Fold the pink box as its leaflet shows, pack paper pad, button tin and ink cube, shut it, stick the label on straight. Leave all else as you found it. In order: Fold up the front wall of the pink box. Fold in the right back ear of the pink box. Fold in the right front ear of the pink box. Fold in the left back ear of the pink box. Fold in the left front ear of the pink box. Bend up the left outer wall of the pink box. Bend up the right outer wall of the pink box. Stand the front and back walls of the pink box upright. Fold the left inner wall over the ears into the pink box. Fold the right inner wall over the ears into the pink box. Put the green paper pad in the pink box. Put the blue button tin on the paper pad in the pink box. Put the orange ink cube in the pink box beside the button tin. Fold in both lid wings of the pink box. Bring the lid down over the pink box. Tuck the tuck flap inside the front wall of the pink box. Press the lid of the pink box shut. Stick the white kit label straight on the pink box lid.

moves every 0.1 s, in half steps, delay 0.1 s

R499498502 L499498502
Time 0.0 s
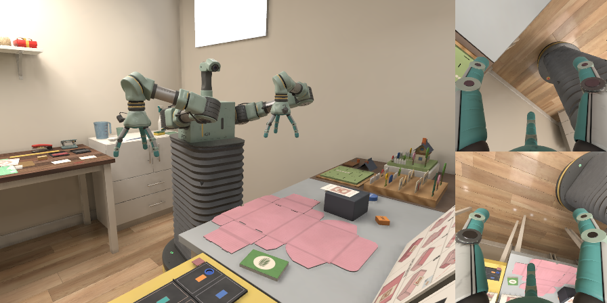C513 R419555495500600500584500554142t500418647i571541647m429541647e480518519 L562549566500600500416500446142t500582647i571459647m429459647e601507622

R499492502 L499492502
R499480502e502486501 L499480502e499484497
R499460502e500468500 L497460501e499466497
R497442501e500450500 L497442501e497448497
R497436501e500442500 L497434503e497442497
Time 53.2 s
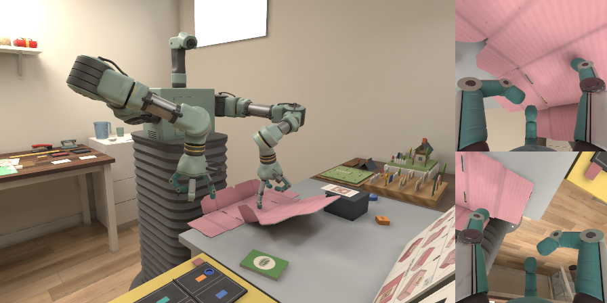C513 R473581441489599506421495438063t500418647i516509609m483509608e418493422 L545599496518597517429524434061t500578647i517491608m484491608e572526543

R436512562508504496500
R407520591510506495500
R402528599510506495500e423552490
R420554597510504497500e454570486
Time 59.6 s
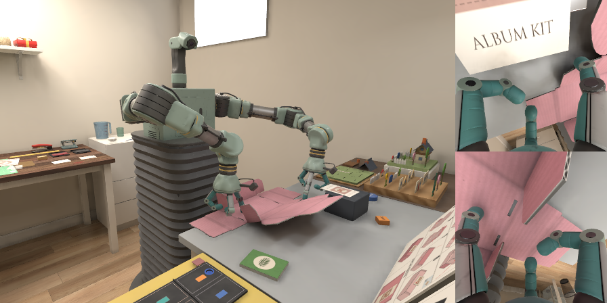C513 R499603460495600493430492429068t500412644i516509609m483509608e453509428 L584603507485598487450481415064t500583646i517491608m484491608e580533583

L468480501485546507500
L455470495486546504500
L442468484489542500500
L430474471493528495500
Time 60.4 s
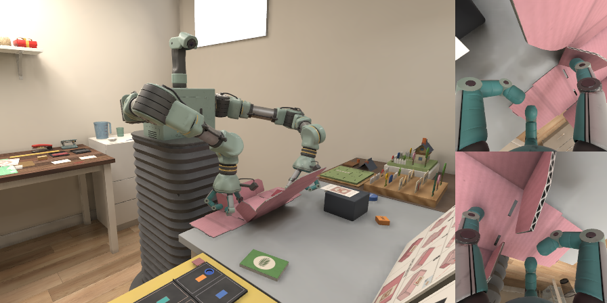C513 R499603460495600493430491429067t500412644i516509609m483509608e453509428 L570599502477596482426471440062t500579648i517491608m484491608e580534583

Lt500499500
L493506491
hold
hold
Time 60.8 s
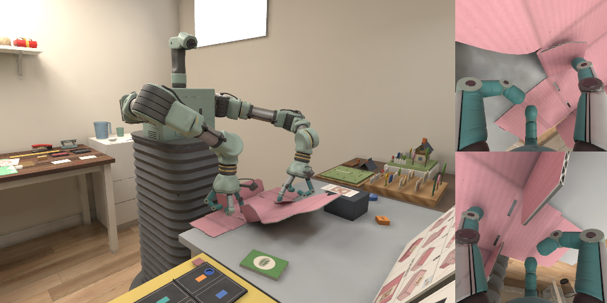C513 R499603460495600493430492429068t500412644i516509609m483509608e453509428 L564603497479596482426472439062t500580647i517491608m484491608e580536577

hold
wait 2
L503502499
hold
hold
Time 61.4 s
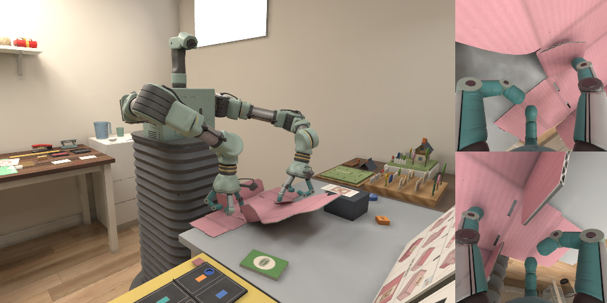C513 R499603460495600493430491429068t500412644i516509609m483509608e453509428 L564603497479596482426472439062t500580647i517491608m484491608e580537577

hold
hold
L508474532e503492527
L518448563
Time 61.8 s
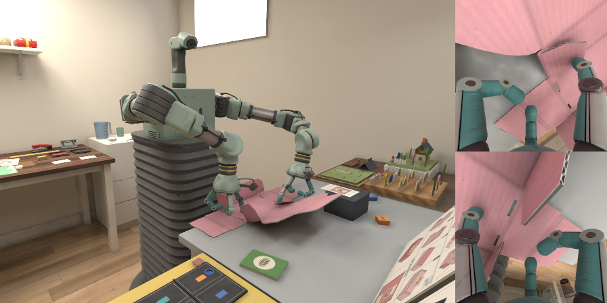C513 R499603460495600493430492429068t500412644i516509609m483509608e453509428 L564603497479596482426472439062t500580647i517491608m484491608e580537577

L532430591
L539428602504498499500
L532434604513494494500
L517440603525488490500
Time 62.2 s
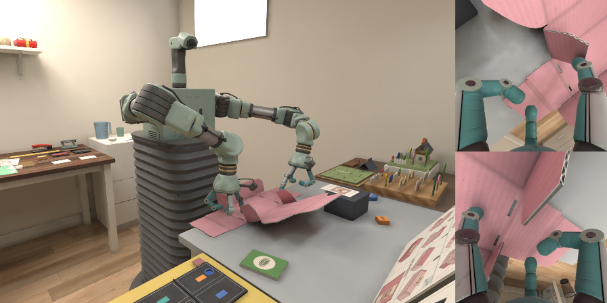C513 R499603460495600493430491429068t500412644i516509609m483509608e453509428 L569593510479596483426473438062t500580647i517491608m484491608e581530592

L504446599532482486500
L494450595538478483500
L489454592538478482500
L488456585538478483500
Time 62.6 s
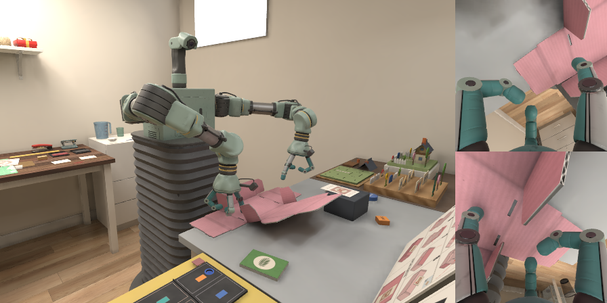C513 R499603460495600493430491429068t500412644i516509609m483509608e453509428 L571586524487599495430487430062t500580647i517491608m484491608e581524597

L489468562527484488500
hold
L497492514
hold
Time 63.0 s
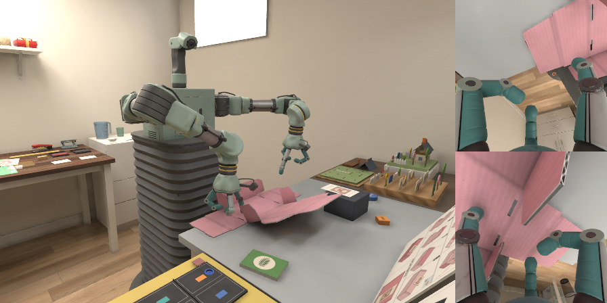C513 R499603460495600493430491429068t500412644i516509609m483509608e453509428 L569581536494599510437504423062t500580647i517491608m484491608e581518600

hold
hold
L471506534499498504500
L442512569497498508500
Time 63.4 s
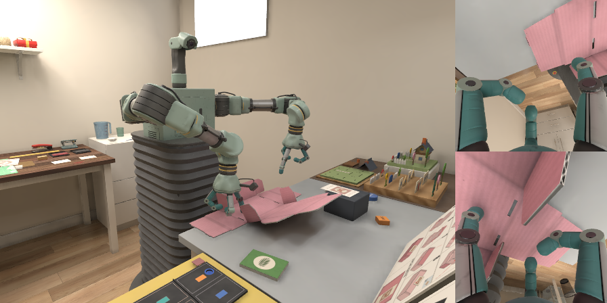C513 R499603460495600493430492429068t500412644i516509609m483509608e453509428 L569580536494599511437505423062t500580647i517491608m484491608e581518600

L418522596497496509500
L410532600495496509500
L413560580497496508500
L419586550498498506500
